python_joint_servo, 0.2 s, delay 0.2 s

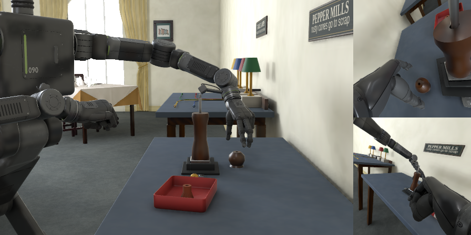R joints 44 50 -75 134 -141 21 -139, 280 36 165, -9 65 -75, 57 65 50, 0, tips 21 44 80, 17 48 124, 6 43 75, -10 41 66, -22 39 60. L joints 85 59 -103 71 119 -40 -43, 558 372 90, 0 0 -100, -76 65 0, 96, tips 15 12 123, 23 -106 124, 6 -106 125, -10 -40 66, -21 -39 60. Torso joints 296. Base. Camera 975 -862 355, -46 88 -14, 89 46 -1
right.servo_j([0.762, 0.866, -1.314, 2.330, -2.469, 0.370, -2.427])
right.gripper.move(0.000)
right.move_thumb(0.021, 0.044, 0.080)
right.move_index(0.017, 0.048, 0.124)
right.move_middle(0.006, 0.043, 0.075)
right.move_ring(-0.010, 0.041, 0.066)
right.move_little(-0.022, 0.039, 0.060)
left.servo_j([1.483, 1.025, -1.803, 1.248, 2.070, -0.691, -0.756])
left.gripper.move(0.096)
left.move_thumb(0.015, 0.012, 0.123)
left.move_index(0.023, -0.106, 0.124)
left.move_middle(0.006, -0.106, 0.125)
left.move_ring(-0.010, -0.040, 0.066)
left.move_little(-0.021, -0.039, 0.060)
torso.move(0.296)
base.move(0.000, 0.000, 0.000)

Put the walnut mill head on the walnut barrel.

right.servo_j([0.760, 0.866, -1.316, 2.327, -2.470, 0.366, -2.429])
right.move_thumb(0.021, 0.044, 0.081)
right.move_index(0.016, 0.048, 0.124)
right.move_ring(-0.010, 0.041, 0.067)
right.move_little(-0.022, 0.039, 0.059)
left.servo_j([1.400, 0.980, -1.803, 1.174, 2.133, -0.636, -0.843])
left.gripper.move(0.067)
left.move_thumb(0.015, -0.007, 0.124)
left.move_index(0.023, -0.089, 0.126)
left.move_middle(0.006, -0.088, 0.125)
left.move_ring(-0.010, -0.040, 0.065)
torso.move(0.297)
